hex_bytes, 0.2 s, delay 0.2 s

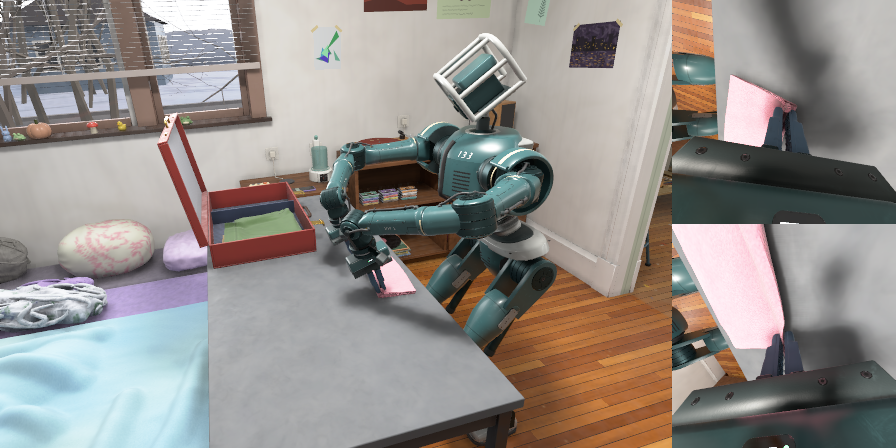R 32 639 1212, 30 95 10, -91 32 -27, 4. L 90 639 1011, 30 95 8, -91 32 -26, 6. Base. Camera 666, -2 40 92, 100 5 0

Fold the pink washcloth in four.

7FD8BB7D58568127FAFFF8008B37D485B8127FCEEF800800800
